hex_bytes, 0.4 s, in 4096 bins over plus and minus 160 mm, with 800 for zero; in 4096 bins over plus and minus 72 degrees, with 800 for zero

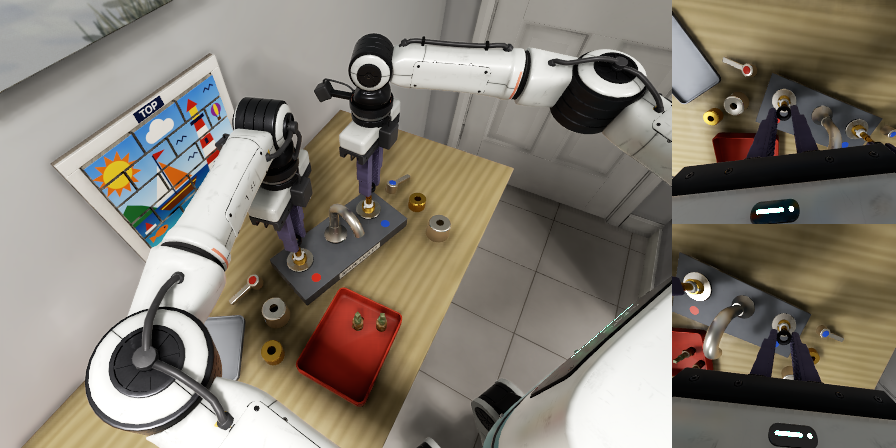R 34 548 497, 0 100 0, 54 0 84, 23. L -110 549 372, 0 100 0, 32 0 95, 24. Base. Camera 660, -5 81 59, 100 6 0

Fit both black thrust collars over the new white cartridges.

80E7FB999800800800FFF804808991800800800FFF800800800
